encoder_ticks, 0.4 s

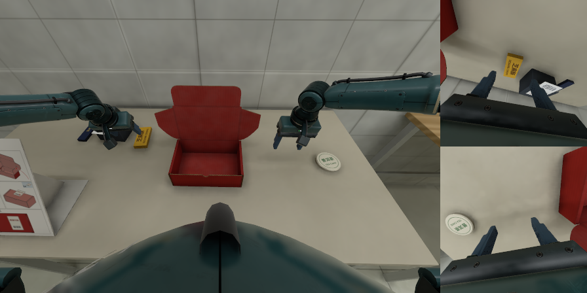R joints 99 42 -120 92 92 -61 51, 516 -234 122, 11 1 -99, 3 100 1, 72. L joints 100 55 -123 93 69 -46 57, 572 339 134, 47 5 -88, -10 99 0, 72. Torso joints 444. Base. Head 0 48. Camera 108 0 570, 67 0 -74, 0 -100 0
3180,2525,677,3096,3093,1353,2626,72,3185,2672,650,3110,2833,1522,2691,72,444,0,0,2048,2048,2594

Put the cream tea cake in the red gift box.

3125,2654,672,3022,3070,1425,2448,110,3038,2565,696,2865,2787,1669,2681,78,443,0,0,2048,2047,2594
